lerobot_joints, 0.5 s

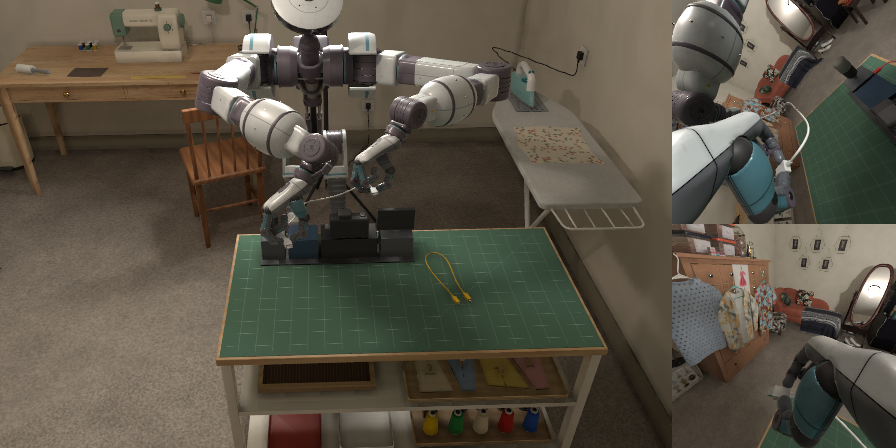R joints 128 11 -106 62 -116 90 -42, 987 -46 353, 43 10 -89, 21 -98 -1, 5, tips 25 39 133, 27 74 136, 9 55 79. L joints 124 60 -92 110 92 -47 -32, 750 193 352, 45 7 -89, -25 97 -5, 6, tips 24 -39 133, 27 -74 135, 9 -56 78. Torso joints 469. Base. Camera 2260 76 1319, -81 0 -58, 1 100 -1
{"right_j1.pos": 127.7, "right_j2.pos": 10.6, "right_j3.pos": -106.0, "right_j4.pos": 62.0, "right_j5.pos": -115.7, "right_j6.pos": 90.1, "right_j7.pos": -42.1, "right_grip.pos": 4, "right_thumb_x.pos": 25.1, "right_thumb_y.pos": 39.3, "right_thumb_z.pos": 133.0, "right_index_x.pos": 27.0, "right_index_y.pos": 74.0, "right_index_z.pos": 135.6, "right_middle_x.pos": 8.9, "right_middle_y.pos": 55.2, "right_middle_z.pos": 79.3, "left_j1.pos": 123.6, "left_j2.pos": 60.4, "left_j3.pos": -91.7, "left_j4.pos": 110.4, "left_j5.pos": 91.8, "left_j6.pos": -47.4, "left_j7.pos": -32.0, "left_grip.pos": 5, "left_thumb_x.pos": 24.1, "left_thumb_y.pos": -38.8, "left_thumb_z.pos": 133.0, "left_index_x.pos": 26.7, "left_index_y.pos": -73.7, "left_index_z.pos": 135.4, "left_middle_x.pos": 9.0, "left_middle_y.pos": -56.3, "left_middle_z.pos": 78.1, "t1.pos": 469.0, "forward.pos": 0.0, "left.pos": 0.0, "turn_left.pos": 0.0}

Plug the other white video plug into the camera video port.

{"right_j1.pos": 127.7, "right_j2.pos": 10.6, "right_j3.pos": -106.0, "right_j4.pos": 62.0, "right_j5.pos": -115.7, "right_j6.pos": 90.1, "right_j7.pos": -42.0, "right_grip.pos": 0, "right_thumb_x.pos": 27.8, "right_thumb_y.pos": 63.9, "right_thumb_z.pos": 119.3, "right_index_x.pos": 31.7, "right_index_y.pos": 50.3, "right_index_z.pos": 120.6, "right_middle_x.pos": 8.9, "right_middle_y.pos": 54.7, "right_middle_z.pos": 79.5, "left_j1.pos": 123.6, "left_j2.pos": 60.5, "left_j3.pos": -91.7, "left_j4.pos": 110.5, "left_j5.pos": 91.9, "left_j6.pos": -47.4, "left_j7.pos": -32.0, "left_grip.pos": 0, "left_thumb_x.pos": 25.3, "left_thumb_y.pos": -49.8, "left_thumb_z.pos": 128.9, "left_index_x.pos": 28.7, "left_index_y.pos": -61.6, "left_index_z.pos": 129.3, "left_middle_x.pos": 9.0, "left_middle_y.pos": -56.3, "left_middle_z.pos": 78.2, "t1.pos": 469.0, "forward.pos": -33.0, "left.pos": 40.0, "turn_left.pos": -2.0}
